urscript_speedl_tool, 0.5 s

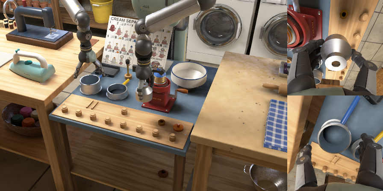R -302 914 1497, 1 100 0, 97 -1 23, 126, tips 0 -76 145, 23 74 146, 0 74 147, -23 74 146. L -3 855 1246, 1 100 1, -31 1 -95, 74, tips 0 49 145, 23 -36 146, 0 -43 147, -23 -37 146. Base. Camera 1010, 0 58 82, 100 1 0

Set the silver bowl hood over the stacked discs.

speedl(in_tool([0.000, 0.000, 0.000, 0.00, 0.00, 0.00]), a=5) # right
rq_move(0) # right
set_thumb([0.000, 0.000, 0.000]) # right
set_index([0.000, 0.000, 0.000]) # right
set_middle([0.000, 0.000, 0.000]) # right
set_ring([0.000, 0.000, 0.000]) # right
speedl(in_tool([0.027, -0.107, -0.184, 0.00, 0.00, 0.00]), a=5) # left
rq_move(136) # left
set_thumb([0.000, 0.000, 0.000]) # left
set_index([0.000, 0.000, 0.000]) # left
set_middle([0.000, 0.000, 0.000]) # left
set_ring([0.000, 0.000, 0.000]) # left
set_base([0.000, 0.000, 0.000])
